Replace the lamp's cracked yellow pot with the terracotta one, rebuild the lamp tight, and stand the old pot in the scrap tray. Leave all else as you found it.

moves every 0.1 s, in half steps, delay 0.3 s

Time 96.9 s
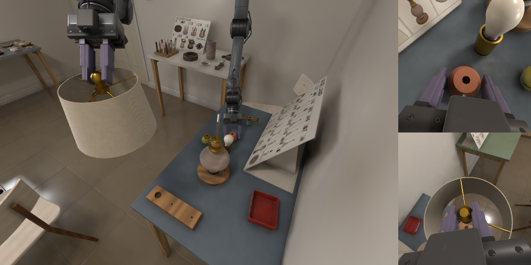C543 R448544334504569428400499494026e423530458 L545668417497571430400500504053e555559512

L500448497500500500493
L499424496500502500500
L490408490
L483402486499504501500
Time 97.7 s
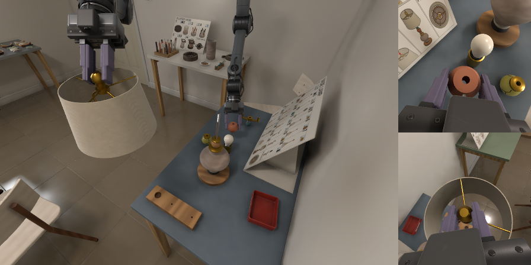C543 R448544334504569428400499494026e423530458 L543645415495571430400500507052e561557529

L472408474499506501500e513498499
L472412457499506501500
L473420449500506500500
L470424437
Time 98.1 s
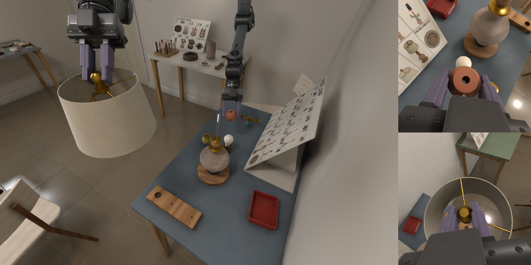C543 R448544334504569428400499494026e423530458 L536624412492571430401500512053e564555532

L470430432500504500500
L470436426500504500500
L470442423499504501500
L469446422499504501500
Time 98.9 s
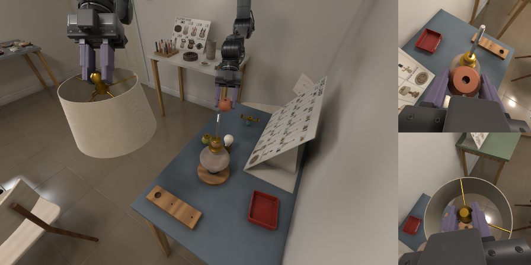C543 R448544334503569428400499494026e423530458 L523594383487571431402500519053e556559505

L480468450500502500500
L488482470
L495494489
hold
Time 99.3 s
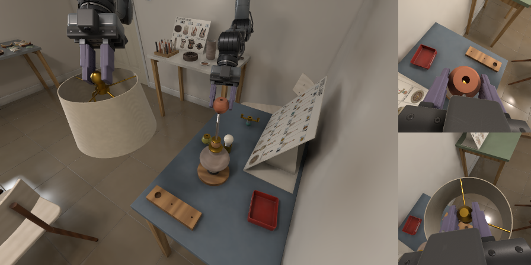C543 R448544334504569428400499494026e423530458 L518584368485571431402500521053e551556490

hold
hold
L501500499
L503504497497500500500
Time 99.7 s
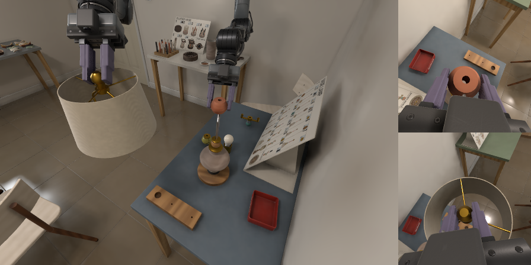C543 R448544334504569428400499494026e423530458 L516582365485571431402500521053e550556489

L503508497
L501510499497500500500
L500510500
L500510500
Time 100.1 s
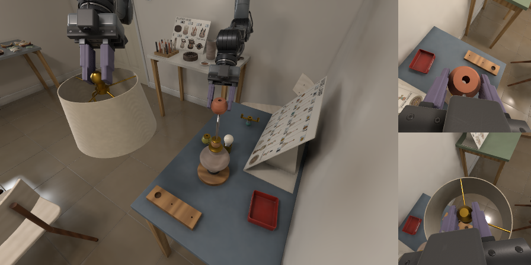C543 R448544334504569428400499494026e423530458 L517583364485570430402500521053e551556489

L500508500
hold
hold
hold
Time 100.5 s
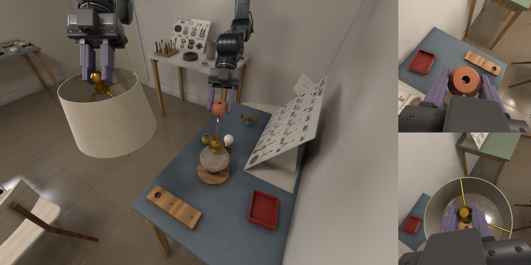C543 R448544334504569428400499494026e423530458 L517586365485570430402500521053e551556489

L501522499
L501544499
L500556500
L500558500
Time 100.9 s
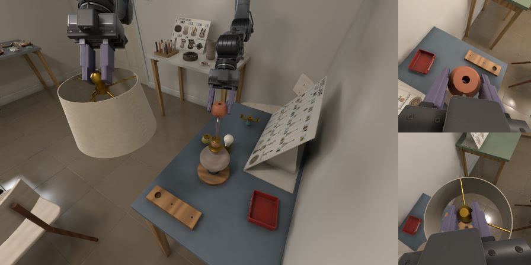C543 R448544334504569428400499494026e423530458 L517588364485570430402500521053e551556490

L501560499
L500560497
L501558499
L501554499
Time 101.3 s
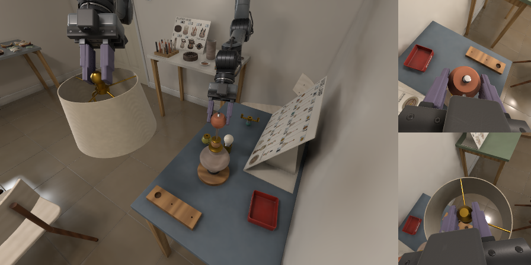C543 R448544334503569428400499494026e423530458 L517601365485570430402501521053e551556490

L501540499
L501524499
L501512499
hold
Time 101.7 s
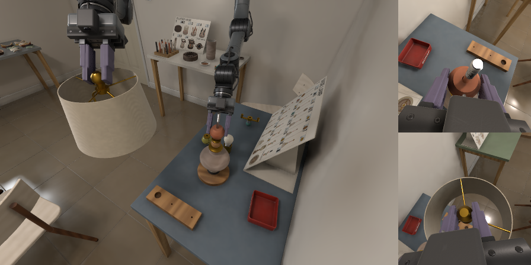C543 R448544334503569428400499494026e423530458 L517613365485569430402501521053e550556488

hold
L501498499
hold
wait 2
L500500497500500500521
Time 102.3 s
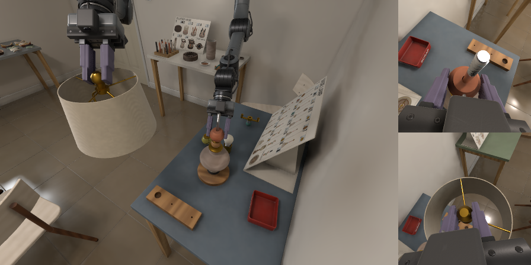C543 R448544334504569428400499494026e423530458 L517614365485570430402501521053e550556488

hold
hold
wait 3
L500494508
L504478524
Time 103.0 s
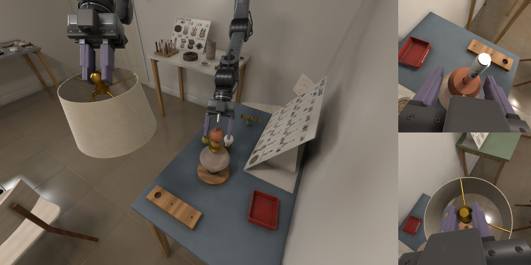C543 R448544334504569428400499494026e423530458 L517614364485570430402501521074e550555488

L509464541503498500500
L512458550504496499500
L510468554507492499500
L506496558517482497500
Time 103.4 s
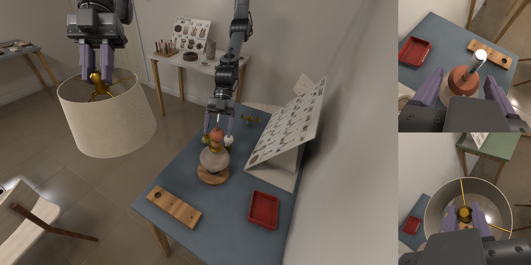C543 R448544334504569428400499494026e423530458 L518611368485570430402500521074e552557493

L500528561525474498500
L492558564533468499500
L490578565538464499500
L488582565538464502500
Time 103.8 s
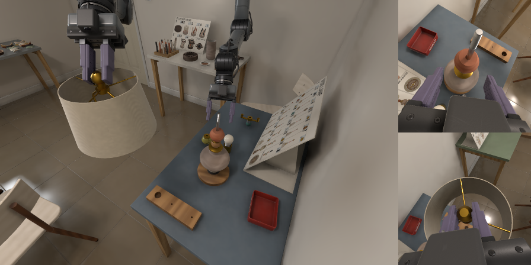C543 R448544334504569428400499494026e423530458 L520607380493577436401500511074e552558501

L488584562538464505500
L486584563539464509500
L485582562538464510500
L483580561537466512500
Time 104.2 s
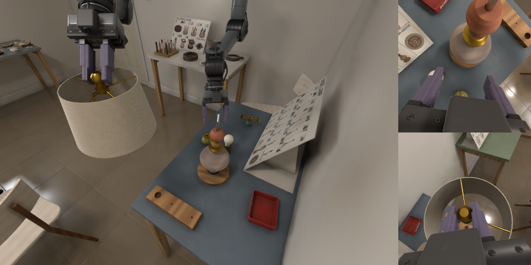C543 R448544334503569428400499494026e423530458 L517624395506591460401499485074e544558499

L482572556532470513500
L484558544525476512500
L488540531518482507500e485494484
L494518514e499498493
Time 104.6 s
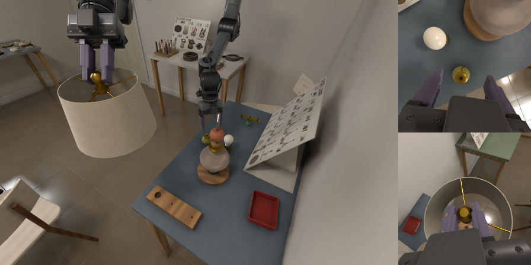C543 R448544334503569428400499494026e423530458 L514642409504599489409499459074e533556495

hold
hold
hold
L499522499501500501472
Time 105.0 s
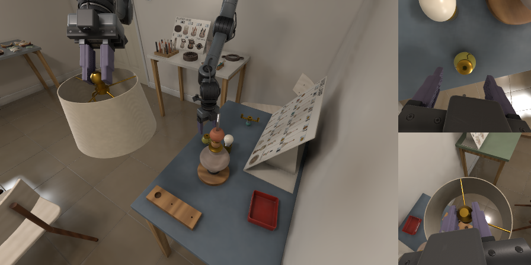C543 R448544334504569428400499494026e423530458 L512649414501600500414500449074e531555492

L497548500e503492472
L497554497
L501546499
L499526499
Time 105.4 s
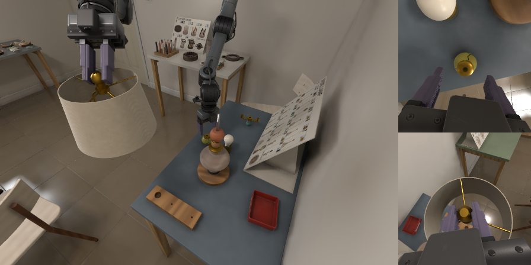C543 R448544334503569428400499494026e423530458 L511654414500600500414500449074e531554489

hold
L500500500
hold
hold
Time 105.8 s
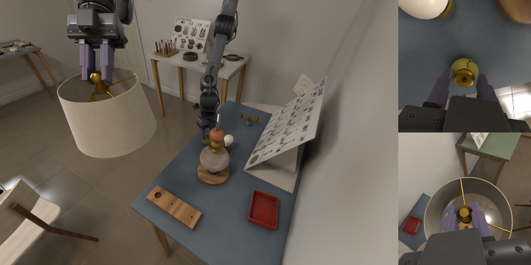C543 R448544334504569428400499494026e423530458 L511661414500600500414500449046e530552484

hold
L500500500500500500475
hold
hold
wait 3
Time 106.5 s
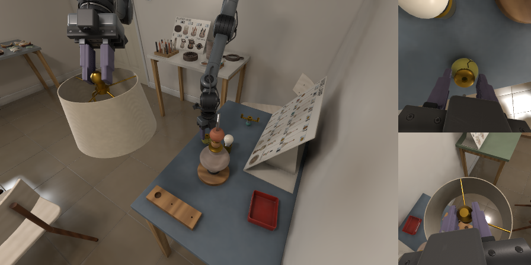C543 R448544334504569428400499494026e423530458 L511661414500600500414500449037e530552484

L500484497
L500458497
L500434489500498500490
L503418472500496500500
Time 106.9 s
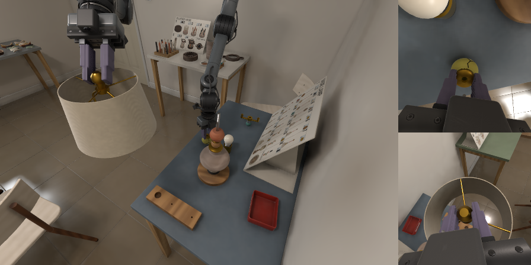C543 R448544334504569428400499494026e423530458 L511659414500600500414500449029e531553485

L501410455500496500500
L498410449500496500500
L492410452501494499500
L487408457501494499500
